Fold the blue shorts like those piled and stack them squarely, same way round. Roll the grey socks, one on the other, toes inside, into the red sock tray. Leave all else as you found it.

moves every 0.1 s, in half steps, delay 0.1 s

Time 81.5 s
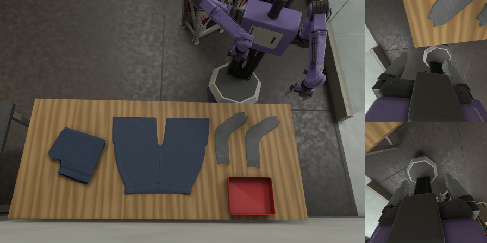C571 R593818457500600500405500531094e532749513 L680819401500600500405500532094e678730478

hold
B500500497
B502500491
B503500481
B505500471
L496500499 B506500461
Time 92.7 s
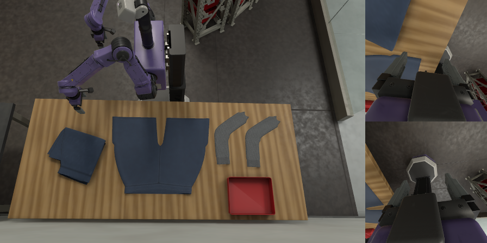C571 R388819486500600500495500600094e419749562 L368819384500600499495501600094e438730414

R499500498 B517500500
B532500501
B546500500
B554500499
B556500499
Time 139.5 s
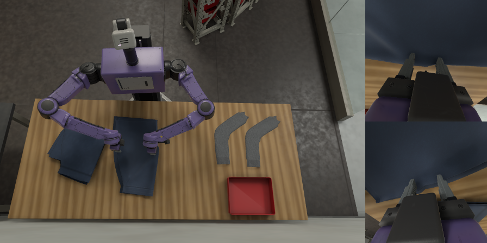C571 R415864333499600501492501400056e341785362 L467864329500600500507500600056e541795368

R500522500e499518498 L496522499
hold
hold
hold
hold
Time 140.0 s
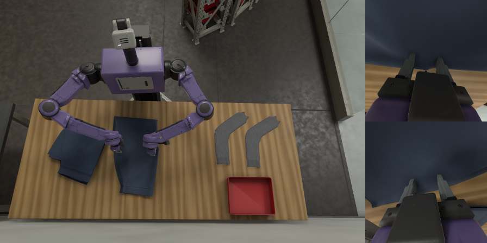C571 R415867333500600500492500400056e341787362 L467867329500600500507500600056e540796368

R500504500 L500504500
R500506500 L500506500
hold
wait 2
R500506500500500500493 L500504500500500498492
hold
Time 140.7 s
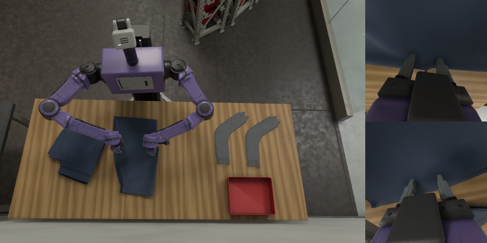C571 R415867333500600500492500400052e341787362 L467867329500600500507500600054e540797367

hold
hold
R500504500500500500495 L502502500500500500496
hold
R500504500500500500494 L500504500502500500494
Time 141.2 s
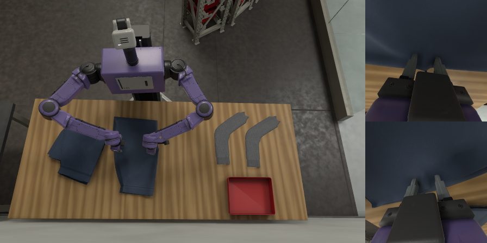C571 R415867333500600500492500400045e341787362 L467867329500600500507500600045e540796367

L500504500
R500506500500500500495 L500504500502500500495
L500502500500500500500
R498506500502500500494 L500504500500500500494
hold
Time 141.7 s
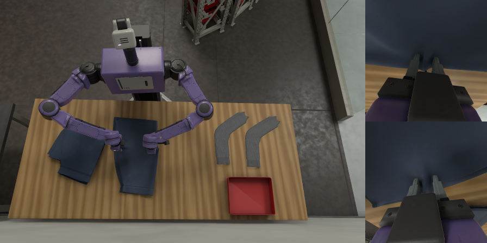C571 R415867333500600499493499400030e341787362 L467867329500600500507500600030e540796367

L500504498
hold
R498506500500500500500
R498506500500500500494 L500504498500500500494
hold
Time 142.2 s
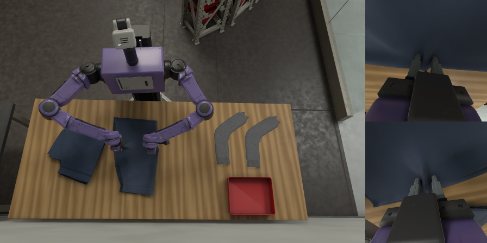C571 R415867333500600500493500400025e341787362 L467867329500600500507500600025e540796367

hold
hold
R500506500500500500494 L500504500500500500495
hold
hold
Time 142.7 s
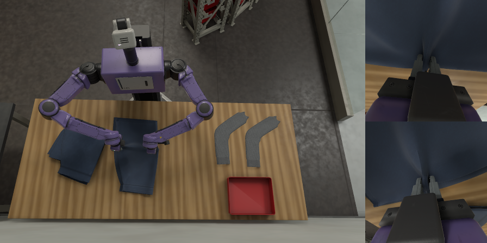C571 R415867333500600499493499400021e341787362 L467867329500600500508500600020e540796367

hold
R498506500502500500493 L500504500500500500493
hold
L500504498
hold
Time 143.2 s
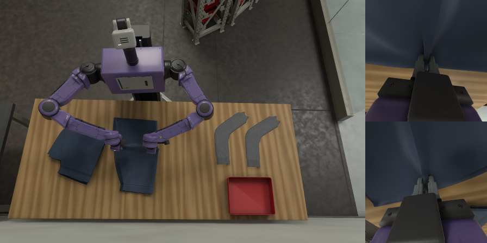C571 R415867333500600500493500400015e341787362 L467867329500600499508501600015e540796367

R498506500500500502495 L500504498502500500494
hold
hold
hold
R499506498502500500494 L500504498500500498494
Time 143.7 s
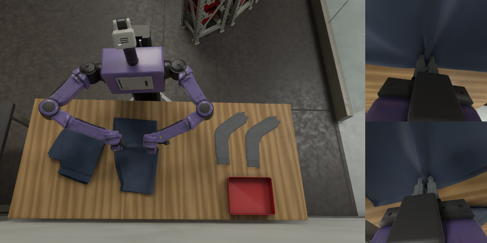C571 R415867333500600499493499400013e341787362 L467867329499600500508500600012e540796367

R499506498502500500494
R499506498502500500494 L502504499500500498494
R499506498500500500494 L502504499500500500494
R500506500500500500494 L502504499500500500495
hold
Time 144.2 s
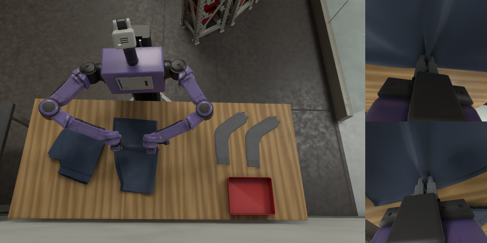C571 R415867333500600500493500400011e341787362 L467867329500600500508500600011e540796367

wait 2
R499496498 L500494498e500506500
R499486498500500502500 L500484498498500500500
R499476498 L500474498
R500466500498500501500 L500466500
R500460500 L500460500498500500500
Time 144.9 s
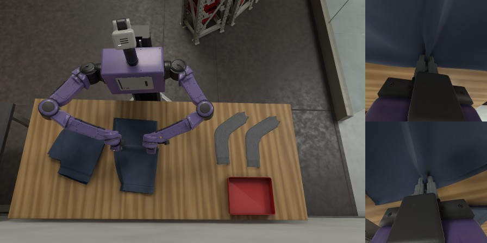C571 R415865332500600500493500400011e341785362 L467865329500600499507501600011e541795368

R500458500498500500500 L500456500
R500454498498500500500 L500454498498500500500
R500452498e494482509 L500452498
R500448498498500501500 L500448498498500500500
R500446498498500501500 L500446498498500501500e503478505
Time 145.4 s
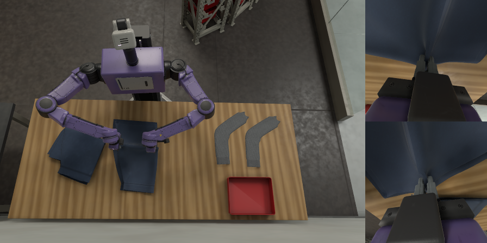C571 R415856332500600498493498400011e340781364 L467856329500600498507502600011e541790368

R499444498496500501500 L499444498496500501500e503478505
R499444496494500500500 L499444496494500500500
R500442494492500500500 L500442494492500500500
R500440492492500500500 L500440492492500500500
R499438489491500502500e497476512 L500438490490500500500
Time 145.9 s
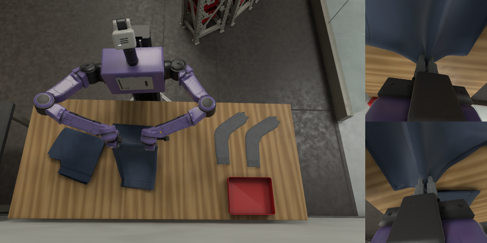C571 R415844331500600494493494400011e339775367 L467844328500600494507506600011e542784370

R499436489489500501500 L499436489490500500500
R500436485489500501500 L499436487490500500500e499476506
R500436485489500501500 L498436485489500501500
R498436483489500501500 L498436483489500501500
R498436483489500501500 L500436484489500501500
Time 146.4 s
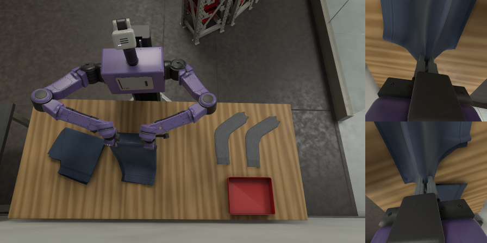C571 R415832329499599487493487401011e339770369 L467831325499599487507513599011e542779371

R498436483489500501500 L500436484489500501500
R498436485489500501500 L498436485490500500500
R498436485487500501500e501480511 L498436483488500499500e495476505
R500438485487500501500e502482509 L498438485487500501500
R500438484485500500500 L500438484485500500500
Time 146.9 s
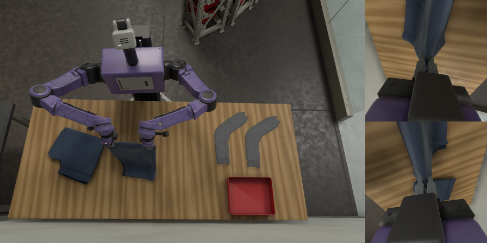C571 R415819325498598479493479402011e339765372 L466818321499598479507521598011e541773373

R500440484485500500500 L500440485485500500500
R500442484485500500500 L500442485485500500500
R500444485485500500500 L500442485485500500500
R500446485487500501500 L500444485485500500500
R500448485487500501500 L500446485487500501500e497486505
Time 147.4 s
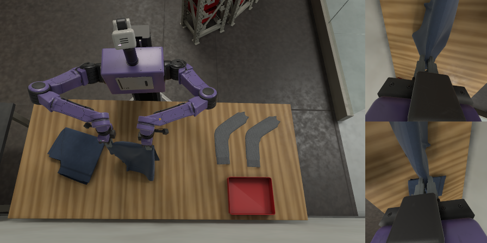C571 R414807322498595470493470405011e340761374 L466806318498595470507530595010e540768374

R499450487487500501500 L499450487487500501500
R499452487487500501500e503490505 L499454487487500501500
R499456487489500501500 L499456487487500501500
R499460489489500501500 L499458489489500501500
R499464489491500502500 L499462489492500500500
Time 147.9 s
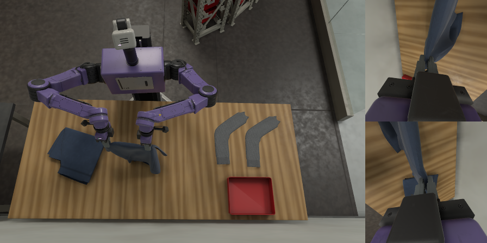C571 R414797319497592462494462408011e341758375 L466797315497592462507538592010e539766375

R498468491492500500500 L500468492492500500500
R500478494 L500478494
hold
hold
R500498500
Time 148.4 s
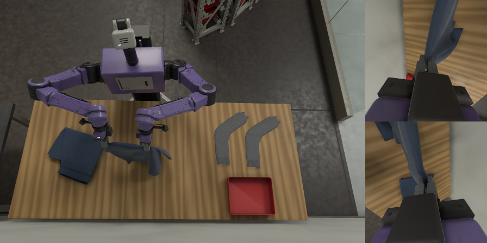C571 R414792318497591458494458409011e341757376 L466792314497591458507542590010e539764376

hold
hold
hold
hold
hold
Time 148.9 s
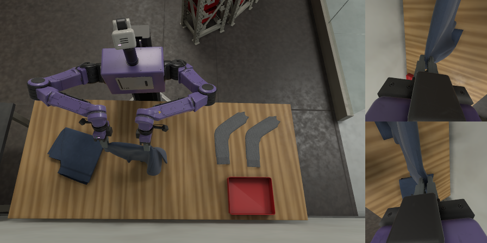C571 R414792318497591458494458409011e341757376 L466792314497591458507542590010e539764376

hold
hold
hold
hold
hold
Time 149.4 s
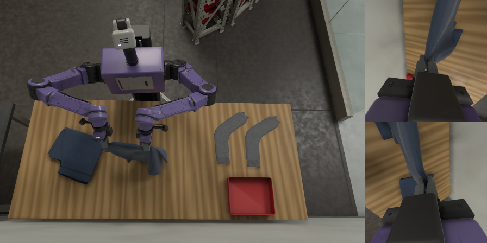C571 R414792318497591458494458409011e341757376 L466792314497591458507542590010e539764376

hold
hold
hold
hold
hold
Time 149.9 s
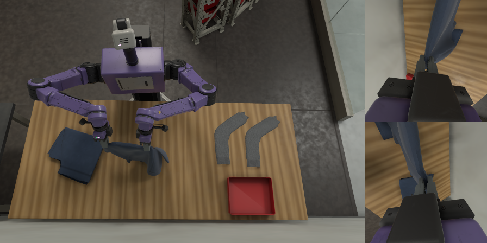C571 R414792318497591458494458409011e341757376 L466792314497591458507542590010e539764376

hold
hold
hold
hold
hold
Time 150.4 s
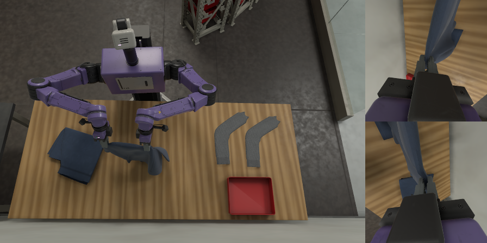C571 R414792318497591458494458409011e341757376 L466792314497591458507542590010e539764376

hold
hold
hold
hold
hold
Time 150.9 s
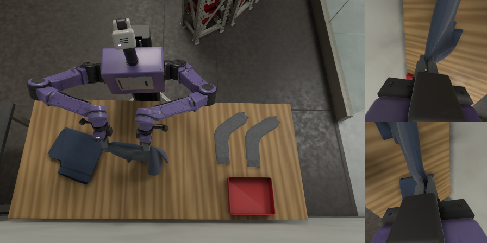C571 R414792318497591458494458409011e341757376 L466792314497591458507542590010e539764376

hold
hold
R499498487498500501500 L499496487498500500500
R496498474 L498496475496500501500
R495498462496502501500 L495496462e483512484
